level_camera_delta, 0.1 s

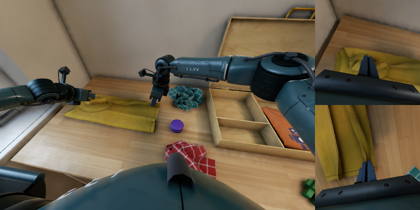R -20 406 407, -24 97 4, 18 0 98, 3. L -321 376 430, 15 70 70, 98 0 -20, 4. Base. Head 8 46. Camera 1174, 0 72 70, 100 0 0

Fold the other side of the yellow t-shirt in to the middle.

R499503497500500500497 L498513486503501499502 B500500500 E501500
